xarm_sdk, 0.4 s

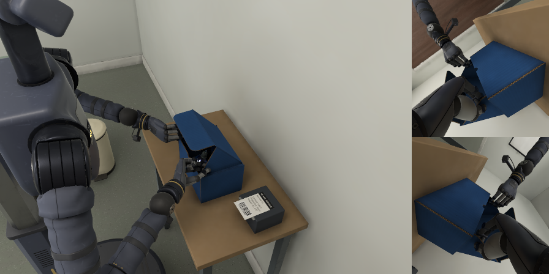R 448 -63 945, 99 9 -11, -9 100 -3, 0, tips 14 37 124, 23 51 125, 7 51 125, -10 43 56, -22 42 51. L 446 147 945, 99 -7 -11, 7 100 4, 0, tips 14 -39 124, 21 -53 126, 4 -55 124, -13 -52 121, -28 -52 110. Base. Camera 170 -749 1738, 28 70 -66, 93 -38 0
right.set_servo_cartesian([447.5, -63.4, 944.6, -165.6, 83.2, -160.5])
right.set_gripper_position(0)
right.move_thumb(14.1, 37.0, 123.6)
right.move_index(22.6, 51.0, 124.5)
right.move_middle(6.6, 50.8, 125.1)
right.move_ring(-10.5, 42.9, 55.8)
right.move_little(-22.1, 42.0, 51.1)
left.set_servo_cartesian([446.2, 146.5, 944.7, 162.1, 83.2, 158.1])
left.set_gripper_position(0)
left.move_thumb(13.9, -39.1, 123.9)
left.move_index(20.7, -52.9, 125.5)
left.move_middle(4.5, -54.6, 123.8)
left.move_ring(-12.6, -52.4, 121.0)
left.move_little(-28.1, -51.9, 109.6)
base.move(0.0, 0.0, 0.0)

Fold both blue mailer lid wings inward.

right.set_servo_cartesian([448.8, -62.9, 945.1, -165.5, 83.0, -160.4])
right.move_thumb(14.1, 37.4, 123.6)
right.move_ring(-10.7, 43.1, 55.4)
right.move_little(-21.7, 42.0, 51.3)
left.set_servo_cartesian([447.2, 146.4, 944.4, 162.6, 83.0, 158.5])
left.move_thumb(14.0, -39.6, 123.4)
left.move_index(20.8, -52.4, 125.0)
left.move_middle(4.5, -55.0, 123.5)
left.move_ring(-12.5, -52.5, 120.9)
left.move_little(-28.0, -51.8, 109.6)
